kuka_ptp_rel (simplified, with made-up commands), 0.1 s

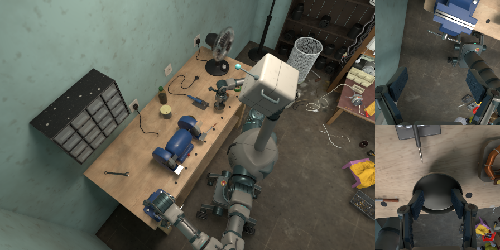R joints 103 103 -104 133 -94 90 -128, 272 -443 75, 0 0 -100, -38 -93 0, 53. L joints 6 117 17 111 123 -98 26, 336 419 323, 0 0 -100, 0 -100 0, 96. Torso joints 367. Base. Camera 148 574 1472, 19 -48 -86, -95 -29 -4

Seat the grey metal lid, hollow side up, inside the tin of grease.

R: PTP_REL {A1 -0.09, A2 -3.99, A3 0.74, A4 -0.94, A5 0.96, A6 -0.10, A7 1.87}
R: GRIP(52.9)
L: PTP_REL {A1 0.15, A2 -0.07, A3 -0.05, A4 0.07, A5 -0.01, A6 -0.06, A7 0.04}
